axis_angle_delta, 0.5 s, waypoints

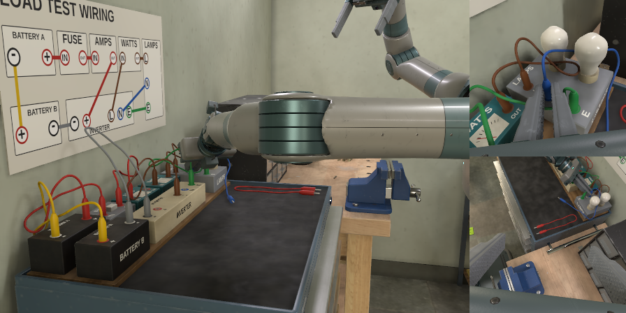R 390 -315 428, 33 55 -76, 86 -51 0, 128. L 793 -28 75, 54 -68 -49, -78 -62 -1, 11. Base. Camera 363 1096 344, 26 -94 -20, -96 -27 -1

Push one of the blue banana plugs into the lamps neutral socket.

right position: 0.2 -0.1 0.0; rotation: -0.64 0.77 0.04 0.1
left position: 0.0 -0.2 0.1; rotation: 0.75 0.66 0.00 1.2; gripper: 0.0
base: 0.0 0.0 0.0
